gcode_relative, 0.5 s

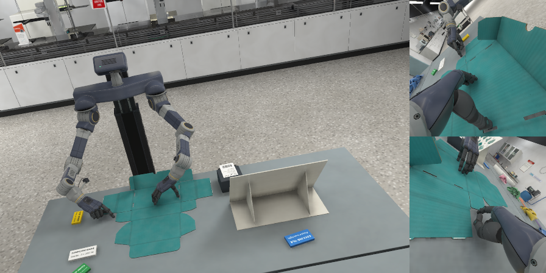R 621 -208 798, 10 13 -99, 57 81 16, 0, tips 33 78 95, 29 110 121, 5 40 64, -10 38 59, -22 37 54. L 617 128 814, 2 -5 -100, 4 100 -5, 96, tips 15 13 122, 21 -106 124, 4 -106 126, -13 -107 122, -28 -104 102. Base. Camera 2021 159 1932, -86 13 -50, 23 96 -14

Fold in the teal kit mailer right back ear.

T1 G91 G1 X2.0 Y16.3 Z-0.6
T1 M100 (index) -0.2 -1.1 0.0
T2 G91 G1 X-0.3 Y-0.3 Z0.3
M100 (base) 0.1 -0.3 0.0
